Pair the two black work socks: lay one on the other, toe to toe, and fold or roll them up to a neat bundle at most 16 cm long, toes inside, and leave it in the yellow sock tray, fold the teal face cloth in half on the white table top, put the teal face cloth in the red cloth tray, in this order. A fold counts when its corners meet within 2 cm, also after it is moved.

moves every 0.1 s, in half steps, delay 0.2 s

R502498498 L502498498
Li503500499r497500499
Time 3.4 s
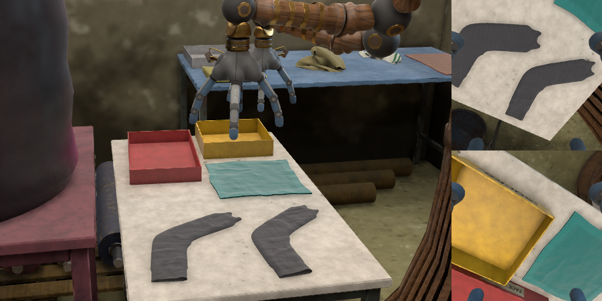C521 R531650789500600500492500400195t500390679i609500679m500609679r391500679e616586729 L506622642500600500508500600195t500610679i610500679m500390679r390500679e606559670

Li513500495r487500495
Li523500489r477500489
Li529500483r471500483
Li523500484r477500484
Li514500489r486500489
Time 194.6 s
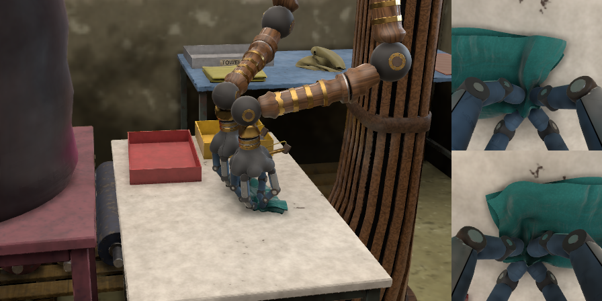C521 R508692704510599503458507410012t500482673i515499672m497513671r489502670e546586791 L522691667510599504590492458014t500518673i518501673m500484672r486500671e615590678

R504468502497500512500t500521487i471500479r524498482 L504468504497500510500r527500481
R502478502498500508500m503473481 L502478502498500508500t500480487
R500486502 L500488502m500529479
R502494502500500502500t500521486m503473480r525498481 L500494502i468499477
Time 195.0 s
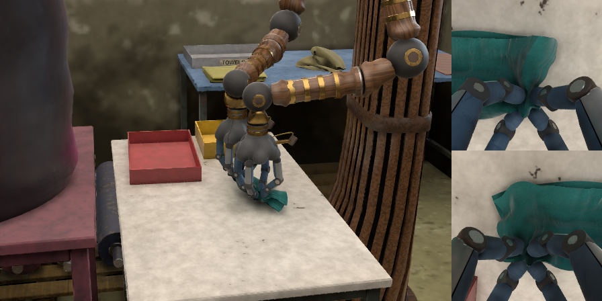C521 R509684704501600500458501409012t500482674i515500673m497513672r489502671e551589796 L522684668501600500591499458014t500518674i518501674m500485673r486500672e622587674

Ri470500478 Lr528500480
hold
R502498502 Li467499477m500529478
Rm503472480
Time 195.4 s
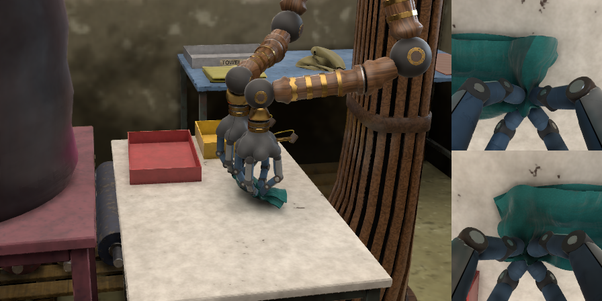C521 R509683704500600500458500409012t500482674i515500673m497513672r489502671e552589796 L522683668500600500591500458013t500518674i518501674m500485673r486500672e623587674

R502496502 L502496502t500479486
R502486502 L504486502
R504474504t500522486 L506472504
R508452508 L508452508i467499476m500530478
R507434514 L505436512
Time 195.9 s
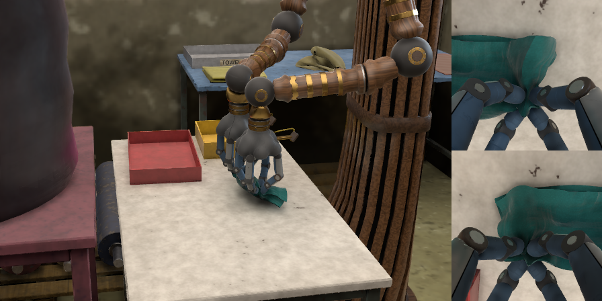C521 R509679704500600500458500409011t500482675i515499673m497513672r489502671e553589797 L523679668500600500591500458013t500518674i518501674m500485673r486500672e624587674

R494430530500502500500m503472479r526498480 L493430528500502500500
R480432543500504500500 L476430543500504500500
R467436558502504500500 L459434556500504500500
R456440568502504500500 L449440565500504498500
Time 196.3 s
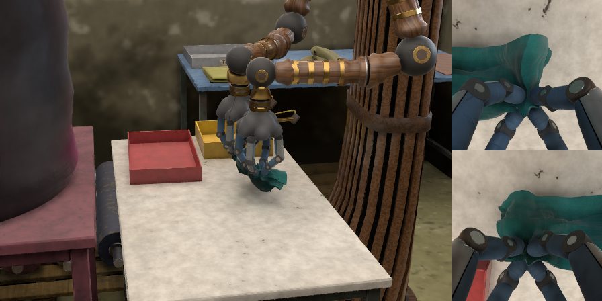C521 R508665710499600499456499410011t500482675i515499673m498513672r489502671e557592802 L521665673500600500590500456013t500518674i518501674m500485673r486500672e624587674

R454446572502506498500 L446444569500506498500
R454448572502506498500 L448448569500506500500e437520523
R456460572502506500500i469501477 L450458570500506500500
R458472572502506502500 L452472570500506500500
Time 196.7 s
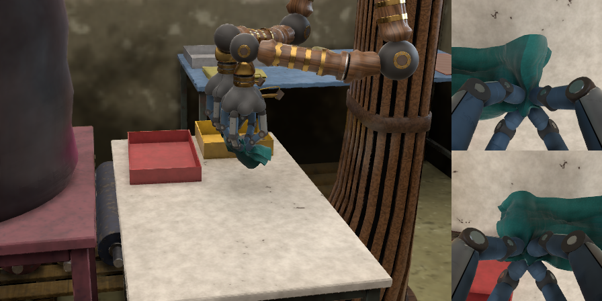C521 R498653725500600499453500412011t500482675i515499673m498513672r490502671e560593808 L509653688500600500588500453013t500518674i518501674m500485673r486500672e612591679

R462482574502506500500 L454482572500506500500
R460488576502506500500 L454488572500506500500
R460492576502506500500 L452490574500506500500
R460492574500506500500 L452492574500506500500r529500479
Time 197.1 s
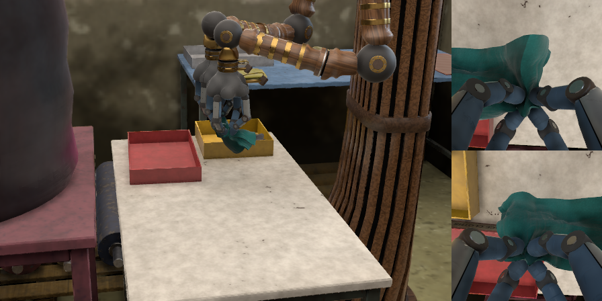C521 R488648741500600500449500414011t500482675i515499673m498513672r490502671e563594812 L498648703500600500586500449013t500518674i518501674m500485673r486500672e599595687

R460492574500506500500 L454492574500506500500
R462490574502506500500 L454490574500506502500
R462492572502506502500 L454490572500506502500
R464494570502506502500 L456492568500506500500
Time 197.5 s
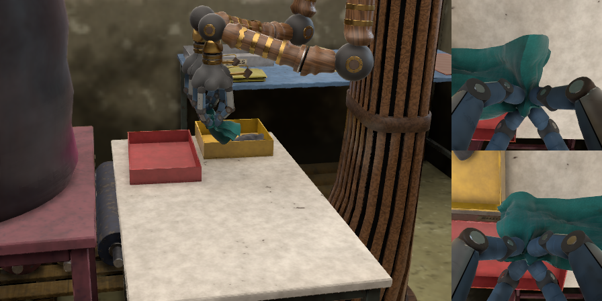C521 R479647757500600500445500416011t500482675i515499673m498513672r490502671e564594814 L487647719500600501584500445013t500518674i518501674m500485673r486500672e587596698

R467498564502506500500 L461498564500506500500
R469504558500506500500t500522485i469501477 L463504556
R471512551 L467510548500504502500
R476518545502504500500 L472516543500504502500
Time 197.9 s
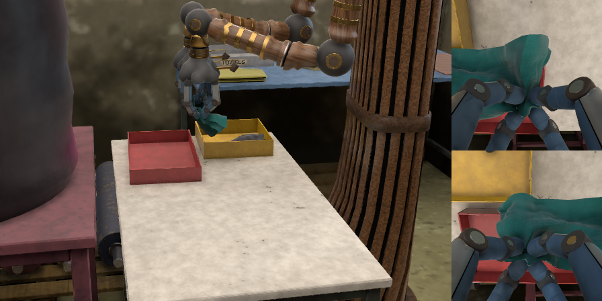C521 R471647771500600500442500419011t500482675i515499673m498513672r490502671e564594816 L477647733501600500582500442013t500518674i518501674m499485673r485500673e576595708

R480524535 L478524535
R485530525500502502500 L483532527500502500500
R491540516500502502500 L489542515
R494548508 L492548506502502502500
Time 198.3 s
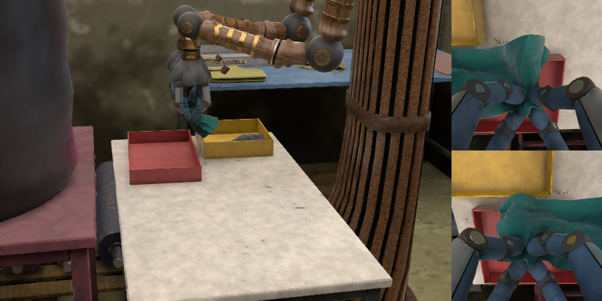C521 R466652780500600500440500420011t500482675i515499673m498513672r490502671e562594817 L471653741501600500580499441013t500518674i518501674m499485673r485501673e571594713

R486550499 L488550499
R476546495 L478546495
R464542494 L464542492
R456540494 L454540494
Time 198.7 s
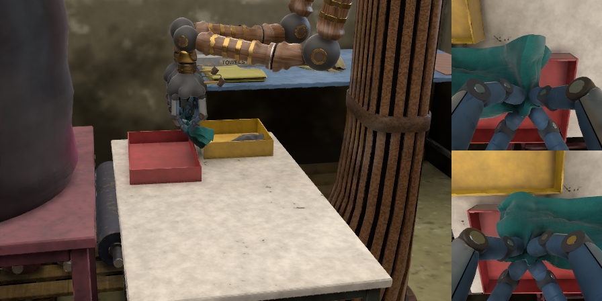C521 R462663780500600500440500420011t500482675i515499673m498513672r490502671e560594817 L468663742500600500580500440013t500518674i517501674m499485673r485501673e568593715

R452536492 L452538494e452482534
R454536492 L454536494
R458538494 L460536494
R464540496 L464538492
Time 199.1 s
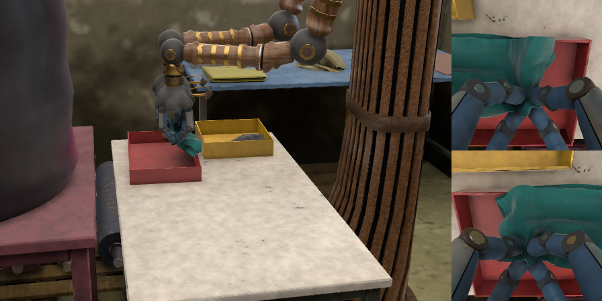C521 R450674778500600500440501420011t500482675i515499673m498513672r490502671e548591816 L456674741501600501580500440013t500518674i517501674m499485673r485501673e559589721

R470542496 L468542494
R472542495 L472544495
R474540495 L476542497
R478538497 L476536497
